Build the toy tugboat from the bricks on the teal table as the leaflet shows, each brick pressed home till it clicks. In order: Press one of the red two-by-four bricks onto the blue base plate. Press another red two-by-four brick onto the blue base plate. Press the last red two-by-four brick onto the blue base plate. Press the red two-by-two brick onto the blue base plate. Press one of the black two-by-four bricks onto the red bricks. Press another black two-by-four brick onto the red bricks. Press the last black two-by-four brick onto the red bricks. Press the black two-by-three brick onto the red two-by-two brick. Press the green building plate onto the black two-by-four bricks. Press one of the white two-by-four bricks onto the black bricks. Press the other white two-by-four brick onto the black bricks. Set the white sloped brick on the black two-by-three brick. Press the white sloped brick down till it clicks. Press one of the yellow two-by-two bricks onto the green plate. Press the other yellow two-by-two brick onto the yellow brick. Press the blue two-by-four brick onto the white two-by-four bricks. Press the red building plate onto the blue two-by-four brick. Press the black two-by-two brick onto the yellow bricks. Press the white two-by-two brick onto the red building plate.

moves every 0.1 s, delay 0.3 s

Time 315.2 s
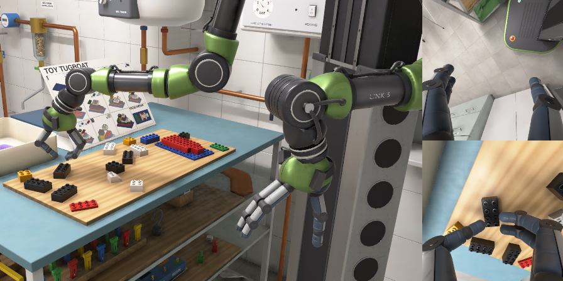C519 R401617539501600501600499504021t500480629i512518630m488518630e503548529 L536597416473596492592528526126t500575645i512426647m488426647e615523440

hold
R501506500
R501512500
R501516500
R500516500
R500513500500500501500
R500510500t500504500i500496500m500496500
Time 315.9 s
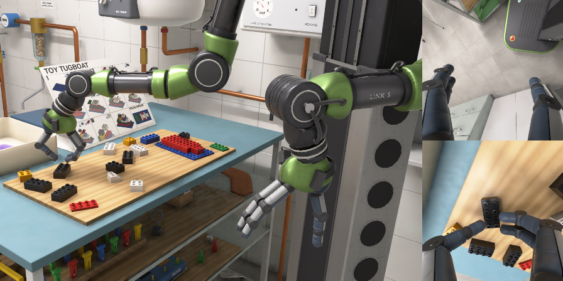C519 R401621539501600500600499504021t500480629i512518630m488518630e502548529 L536597416473596492592528526126t500575645i512426647m488426647e615523440

R501506500t500505500
R501504500i500496500m500496500
Rt500505500i500495500m500496500
Rt500501499i500499499m500499499
Rt500505497i500496498m500496498
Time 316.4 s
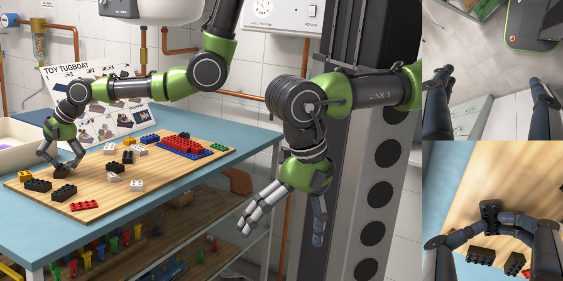C519 R401624539500600500600500504015t500484629i512516631m488516630e502548529 L536597416473596492592528526126t500575645i512426647m488426647e615523440

Rt500508494i500493496m500493496
Rt500510494
hold
R501498500
R501493500
R504484503500498500500
R509475509500496500500
R521474521500491500500
